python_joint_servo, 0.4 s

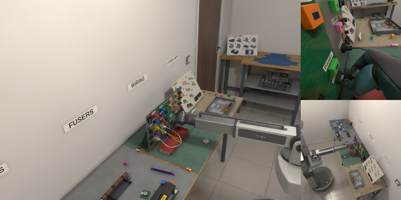R joints 6 88 229 -46 -68 134, 848 -222 923, 64 -19 -74, -39 -91 -11, 0, tips 16 36 122, 18 61 122, 7 32 70, -8 29 63, -17 31 56. Torso joints 601. Base. Camera 428 1257 1964, 34 -81 -47, -93 -35 -6
arm.servo_j([0.110, 1.530, 0.229, -0.804, -1.182, 2.340])
arm.gripper.move(0.000)
arm.move_thumb(0.016, 0.036, 0.122)
arm.move_index(0.018, 0.061, 0.122)
arm.move_middle(0.007, 0.032, 0.070)
arm.move_ring(-0.008, 0.029, 0.063)
arm.move_little(-0.017, 0.031, 0.056)
torso.move(0.601)
base.move(0.000, 0.000, 0.000)

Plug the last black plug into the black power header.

arm.servo_j([0.103, 1.496, 0.212, -0.903, -1.075, 2.493])
arm.gripper.move(0.001)
arm.move_thumb(0.024, 0.057, 0.113)
arm.move_index(0.019, 0.040, 0.115)
arm.move_little(-0.016, 0.031, 0.057)
